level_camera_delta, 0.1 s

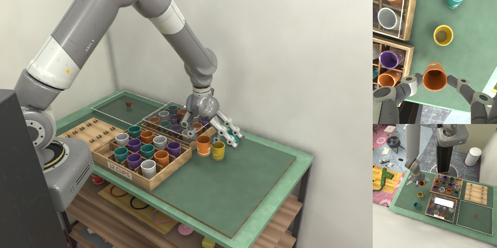R 30 677 1009, 1 100 0, 91 -1 -42, 47, tips 0 -37 176, 30 126 156, 0 34 178, -30 126 155. Base. Camera 835, -2 52 85, 100 5 0

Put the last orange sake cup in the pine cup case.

R437493515500488501485t500506499i500500500m500490497r500500500
